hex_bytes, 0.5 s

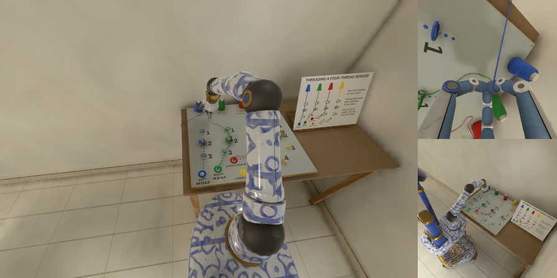R -3 605 683, -12 92 36, -5 -37 93, 0, tips 0 -7 135, 6 3 136, -6 4 135. Base. Head -6 51. Camera 1455, 0 78 62, 100 0 0

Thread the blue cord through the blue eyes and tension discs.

5A57EB77D7E377F5DCFF8800800800800800800800800800800800800800800
